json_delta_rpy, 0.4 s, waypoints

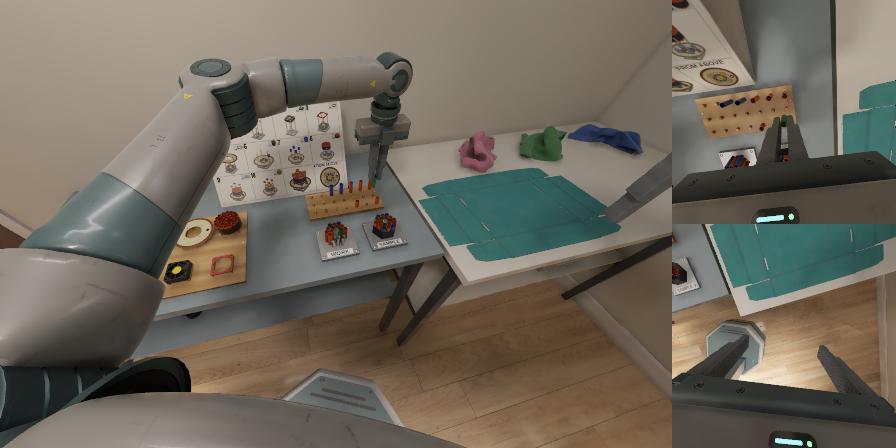R 447 -434 264, 0 0 -100, 0 -100 0, 128. L 693 2 102, 0 0 -100, 41 -91 0, 11. Base. Head 11 49. Camera 132 12 512, 64 13 -75, 19 -98 0

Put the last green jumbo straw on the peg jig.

{"right": {"position": {"x": -0.2, "y": 0.3, "z": 0.2}, "rotation": {"roll": -0.1, "pitch": -0.1, "yaw": 0.0}}, "left": {"position": {"x": -150.4, "y": 61.5, "z": 10.8}, "rotation": {"roll": 0.0, "pitch": 0.2, "yaw": 0.0}, "grip": 0.06}}
